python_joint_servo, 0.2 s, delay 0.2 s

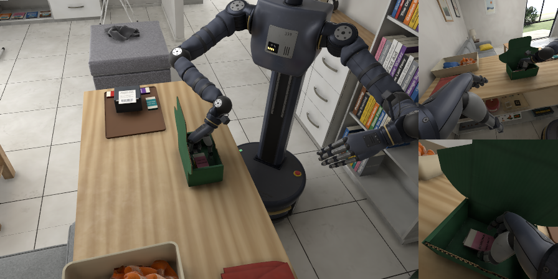R joints 67 25 -90 92 26 -82 128, 615 -84 41, 27 26 -93, 70 -72 0, 37, tips 14 11 125, 15 82 126, 7 43 71, -10 41 63, -21 39 57. L joints 52 54 -20 72 103 -90 -19, 562 361 264, -18 -47 -86, -81 57 -14, 96, tips 15 12 123, 21 -106 124, 4 -106 125, -13 -107 122, -28 -104 102. Torso joints 692. Base. Camera 1366 372 927, -65 -36 -67, -51 86 3
right.servo_j([1.170, 0.442, -1.575, 1.612, 0.455, -1.432, 2.243])
right.gripper.move(0.037)
right.move_thumb(0.014, 0.011, 0.125)
right.move_index(0.015, 0.082, 0.126)
right.move_middle(0.007, 0.043, 0.071)
right.move_ring(-0.010, 0.041, 0.063)
right.move_little(-0.021, 0.039, 0.057)
left.servo_j([0.910, 0.948, -0.348, 1.265, 1.796, -1.565, -0.336])
left.gripper.move(0.096)
left.move_thumb(0.015, 0.012, 0.123)
left.move_index(0.021, -0.106, 0.124)
left.move_middle(0.004, -0.106, 0.125)
left.move_ring(-0.013, -0.107, 0.122)
left.move_little(-0.028, -0.104, 0.102)
torso.move(0.692)
base.move(0.000, 0.000, 0.000)

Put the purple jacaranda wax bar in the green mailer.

right.servo_j([1.178, 0.445, -1.567, 1.623, 0.464, -1.444, 2.236])
right.gripper.move(0.041)
right.move_thumb(0.015, 0.008, 0.125)
right.move_index(0.015, 0.085, 0.126)
right.move_middle(0.007, 0.043, 0.074)
right.move_ring(-0.010, 0.040, 0.066)
right.move_little(-0.021, 0.039, 0.059)
